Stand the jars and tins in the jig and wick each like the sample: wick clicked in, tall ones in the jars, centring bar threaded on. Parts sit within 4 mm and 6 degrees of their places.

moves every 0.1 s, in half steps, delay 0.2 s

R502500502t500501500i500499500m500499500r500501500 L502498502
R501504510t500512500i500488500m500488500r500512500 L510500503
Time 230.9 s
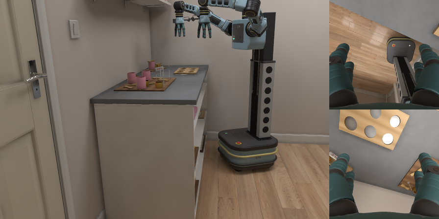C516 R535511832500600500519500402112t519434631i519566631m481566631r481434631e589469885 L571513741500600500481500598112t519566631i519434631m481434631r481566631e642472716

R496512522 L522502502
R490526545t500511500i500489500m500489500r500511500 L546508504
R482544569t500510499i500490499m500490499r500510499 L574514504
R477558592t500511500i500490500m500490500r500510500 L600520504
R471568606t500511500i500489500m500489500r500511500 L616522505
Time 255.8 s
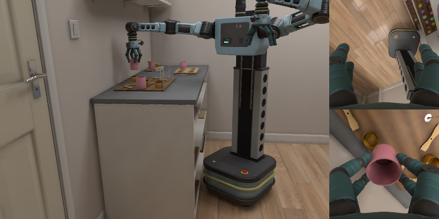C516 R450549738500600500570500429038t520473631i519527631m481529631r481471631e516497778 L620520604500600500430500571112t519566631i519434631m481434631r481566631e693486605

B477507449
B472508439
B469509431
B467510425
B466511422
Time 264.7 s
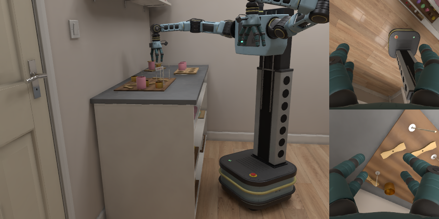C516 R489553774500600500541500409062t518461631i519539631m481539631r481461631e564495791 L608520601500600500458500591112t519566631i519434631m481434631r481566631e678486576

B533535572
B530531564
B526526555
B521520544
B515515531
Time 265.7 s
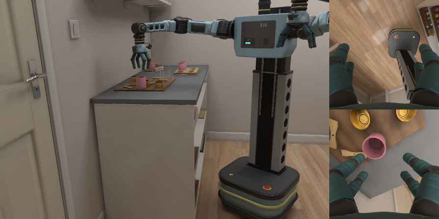C516 R467552674500600500571500430062t518461631i519539631m481539631r481461631e531495718 L641520555500600500429500570112t519566631i519434631m481434631r481566631e715486558

hold
hold
hold
hold
hold
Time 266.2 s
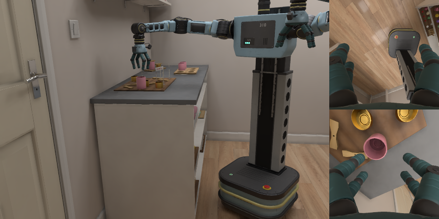C516 R467552675500600500571500430062t518461631i519539631m481539631r481461631e531495717 L641520555500600500429500570112t519566631i519434631m481434631r481566631e714486558

hold
hold
R501506510
R498516520
R495536532
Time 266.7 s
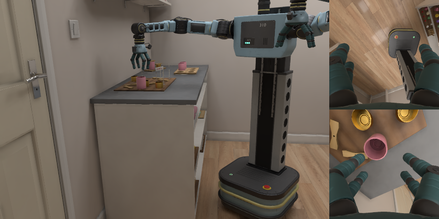C516 R467552675500600500571500430062t518461631i519539631m481539631r481461631e531495718 L641520555500600500429500570112t519566631i519434631m481434631r481566631e714486558

R493554534
R496574528
R499584516
R501574508
R502554502
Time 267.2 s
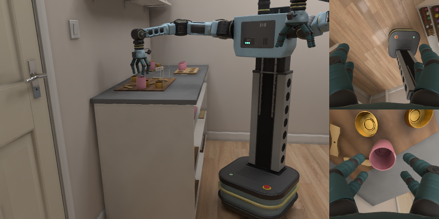C516 R466562680500600500571500430062t518461631i519539631m481539631r481461631e531498719 L641520555500600500429500570112t519566631i519434631m481434631r481566631e714486558

R502530500
hold
hold
hold
hold
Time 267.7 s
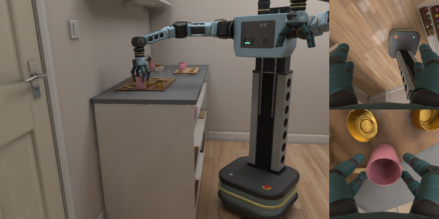C516 R466572681500600500571500430062t518461631i519539631m481539631r481461631e530501718 L641520555500600500429500570112t519566631i519434631m481434631r481566631e714486558

Rt500505500i500495500m500495500r500505500
hold
Rt500505500i500495500m500495500r500505500
Rt500505500i500495500m500495500r500505500
Rt500505500i500495500m500495500r500505500
Rt500505500i500495500m500495500r500505500
Rt500505500i500495500m500495500r500505500
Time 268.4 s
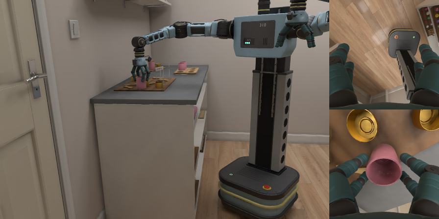C516 R466572681500600500571500430052t518466631i519534631m481534631r481466631e530501718 L641520555500600500429500570112t519566631i519434631m481434631r481566631e714486558

Rt500499500i500495500m500499500r500501500
Rt500502500i500496499m500495499r500504499
Rt500506499i500490498m500489498r500511498
Rt500512498i500484496m500483496r500518496
Ri500484496m500483496r500518496
R502492500i500484496
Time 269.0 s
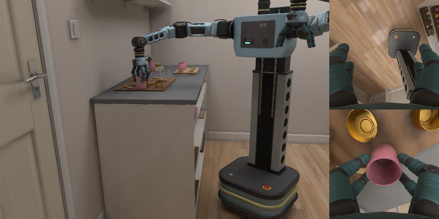C516 R466572681500600500571500430043t518470631i519529631m481529631r481470631e530501718 L641520555500600500429500570112t519566631i519434631m481434631r481566631e714486558

R502484500
R502464500
R504442500
R504418504
R505400510
R506402527
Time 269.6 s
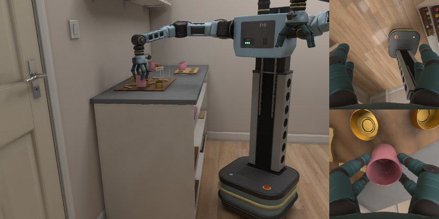C516 R465567681500600500571500430041t519472631i519529631m481529631r481471631e531500719 L640520555500600500429500570112t519566631i519434631m481434631r481566631e714486558

R510420549
R513448563
R513472563
R510488547
hold
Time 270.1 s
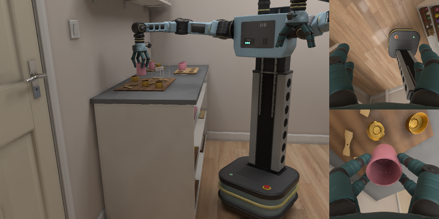C516 R466550687500600500571500430041t519472631i519529631m481529631r481471631e533497725 L641520555500600500429500570112t519566631i519434631m481434631r481566631e714486558

R505498510
hold
hold
hold
hold
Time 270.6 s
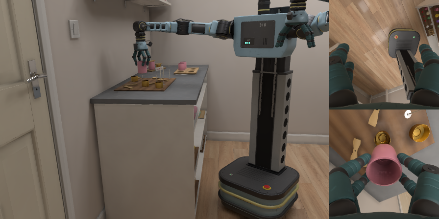C516 R467549693500600500571500430041t519472631i519529631m481529631r481471631e535498729 L640520555500600500429500570112t519566631i519434631m481434631r481566631e714486558

B498499493
B495497482
B491494469
R502498506 B488492457
B485490445
B482489435
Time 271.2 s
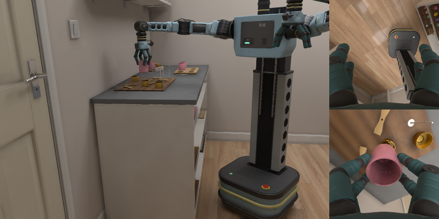C516 R469549700500600500569500428041t519472631i519529631m481529631r481471631e539498737 L637520557500600500431500572112t519566631i519434631m481434631r481566631e710486557

B480488428
B479487424
B478486421
B478486420
B478487422
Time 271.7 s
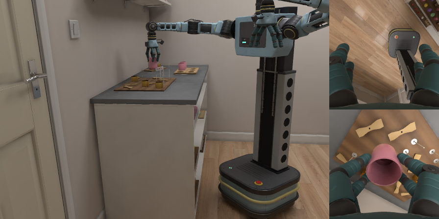C516 R485549755500600500549500413041t519472631i519529631m481529631r481471631e560498771 L613520575500600500451500587112t519566631i519434631m481434631r481566631e685486557

B479488426
B481489433
B484490442
B487491452
B490493464
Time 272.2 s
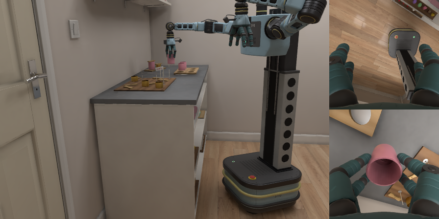C516 R519549809500600500524500403041t519472631i519529631m481529631r481471631e595498804 L593520601500600500476500597112t519566631i519434631m481434631r481566631e657486564

B494496477
B498498490
hold
hold
hold
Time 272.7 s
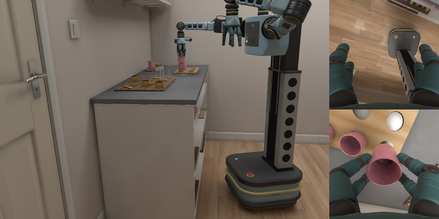C516 R537549829500600500512500401041t519472631i519529631m481529631r481471631e612498814 L587520613500600500488500599112t519566631i519434631m481434631r481566631e646486569

hold
hold
hold
hold
R496512494
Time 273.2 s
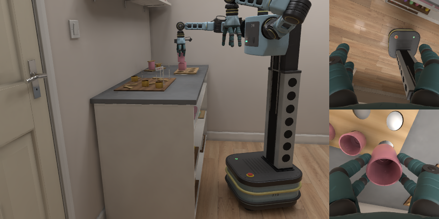C516 R536549828500600500512500401041t519472631i519529631m481529631r481471631e612498815 L587520613500600500487500599112t519566631i519434631m481434631r481566631e646486569

R493532491
R487564489
R487588489
R491586491
R496570496
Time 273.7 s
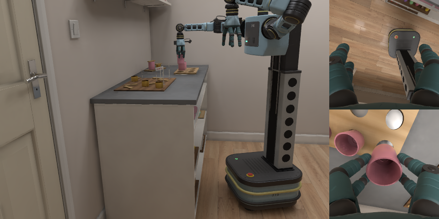C516 R535554827500600500513500401041t519472631i519529631m481529631r481471631e610498814 L587520613500600500487500599112t519566631i519434631m481434631r481566631e646486569

R500540498
R502518498
hold
hold
hold
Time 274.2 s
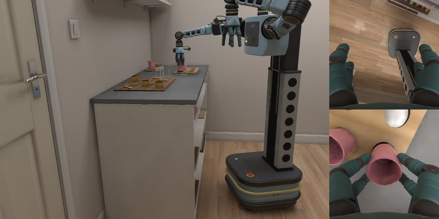C516 R533567826500600500512500401041t519472631i519529631m481529631r481471631e608501813 L587520613500600500487500599112t519566631i519434631m481434631r481566631e646486569

R502500500
R504504500
R504508500
R504510498
R502514498
R502516498
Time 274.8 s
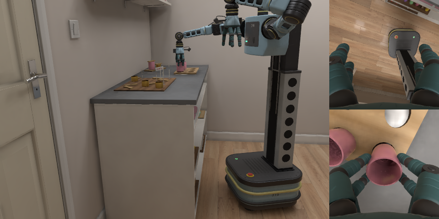C516 R534568827500600500512500401041t519472631i519529631m481529631r481471631e608501813 L587520613500600500487500599112t519566631i519434631m481434631r481566631e646486569

R502516498
R502514498
hold
hold
hold
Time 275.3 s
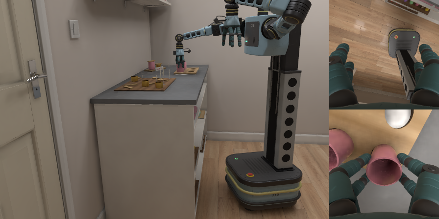C516 R534572826500600500512500401041t519472631i519529631m481529631r481471631e608502813 L587520613500600500487500599112t519566631i519434631m481434631r481566631e646486569

Rt500507498i501488497m501488497r501513497
Rt500502499i500496499m500496499r500504499
Rt500499500i500501500m500501500r500499500
Rt500497500i500503500m500503500r500497500
Rt500495500i500505500m500505500r500495500
Rt500490500i500510500m500510500r500490500
Ri500508500r500492500
Rt500495500i500505500m500505500r500495500
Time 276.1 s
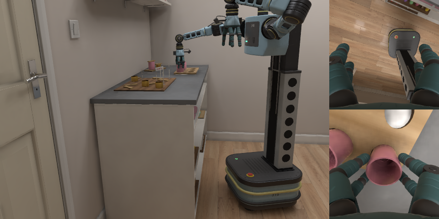C516 R534572826500600500512500401047t519468631i519532631m481532631r481468631e608502813 L587520613500600500487500599112t519566631i519434631m481434631r481566631e646486569

Rr500499500
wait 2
R502488500
R502472500
R502442500
R502418498
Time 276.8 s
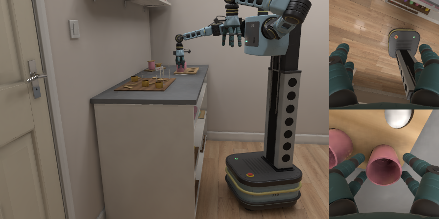C516 R534572826500600500512500401062t519461631i519539631m481539631r481461631e608502813 L587520613500600500487500599112t519566631i519434631m481434631r481566631e646486569

R500406498
R496410498
R486434499
R478458500
R480480500
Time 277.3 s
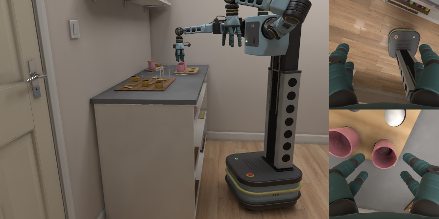C516 R533559827500600500512500401062t519461631i519539631m481539631r481461631e609499813 L587520613500600500487500599112t519566631i519434631m481434631r481566631e646486569

hold
hold
hold
hold
hold
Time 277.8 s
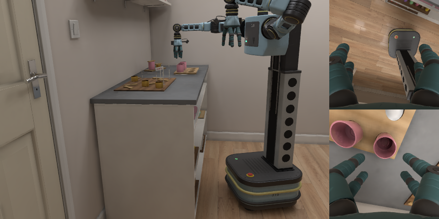C516 R530552827500600500512500401062t519461631i519539631m481539631r481461631e605498811 L587520613500600500487500599112t519566631i519434631m481434631r481566631e646486569

B502500504
B509499514
B519498530
B529498546
B538498559
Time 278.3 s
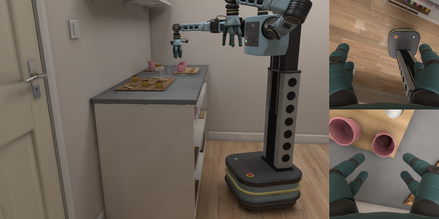C516 R527552825500600500514500401062t519461631i519539631m481539631r481461631e602498810 L588520612500600500486500599112t519566631i519434631m481434631r481566631e647486569

B543498567
B546498572
B546498573
B545498571
B540498563
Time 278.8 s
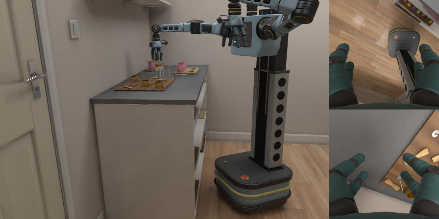C516 R483553791500600500534500406062t519461631i519539631m481539631r481461631e560498792 L587520595500600500466500594112t519566631i519434631m481434631r481566631e654486565

B533498552
B524498538
B514499522
hold
hold
